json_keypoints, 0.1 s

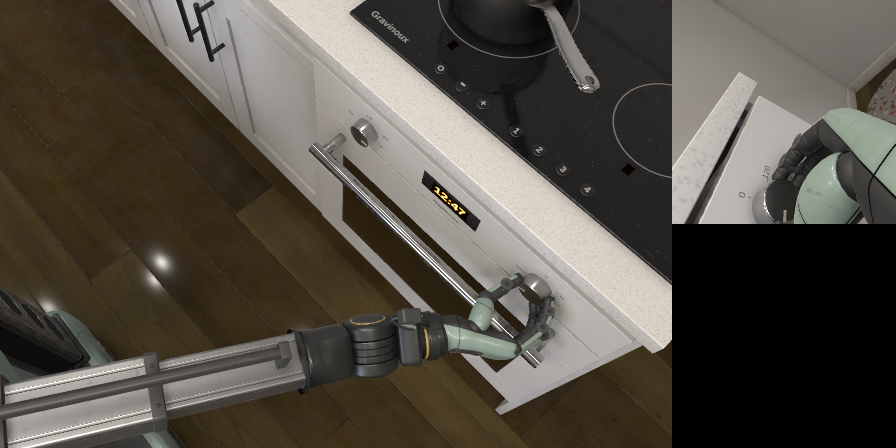R 450 806 818, -7 100 1, 99 7 -14, 32, tips 10 23 124, 23 70 126, 4 70 125, -12 64 122. Camera 458 442 1634, -30 27 -92, 68 74 0
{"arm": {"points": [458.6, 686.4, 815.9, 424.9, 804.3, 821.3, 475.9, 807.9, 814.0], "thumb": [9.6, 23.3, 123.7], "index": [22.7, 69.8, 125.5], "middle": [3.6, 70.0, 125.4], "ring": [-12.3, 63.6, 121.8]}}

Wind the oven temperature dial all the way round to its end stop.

{"arm": {"points": [458.7, 684.4, 815.8, 424.3, 802.1, 821.5, 475.6, 806.0, 813.5], "thumb": [9.6, 22.3, 123.7], "index": [22.7, 70.8, 125.5], "middle": [3.6, 71.0, 125.4], "ring": [-12.3, 64.5, 121.8]}}
